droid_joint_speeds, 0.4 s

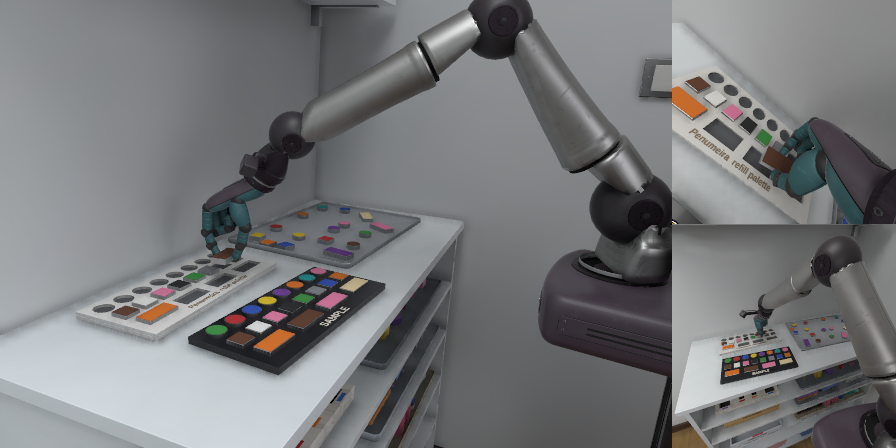R joints -25 42 1 79 -17 24 25, 650 276 60, 0 0 -100, 97 25 0, 13, tips 15 26 124, 16 64 125, 7 45 62, -10 43 56, -22 42 51. Torso joints 573. Base. Camera 36 931 362, 50 -83 -27, -85 -53 5

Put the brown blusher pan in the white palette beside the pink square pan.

[-0.49, 0.25, -0.30, -0.31, -0.04, 0.21, 0.53, 1.00, 0.000, 0.000, 0.000, 0.000, 0.000, 0.000, 0.000, 0.000, 0.000, 0.000, 0.000, 0.000, 0.000, 0.000, 0.000, 0.000, 0.000, 0.000, 0.000]
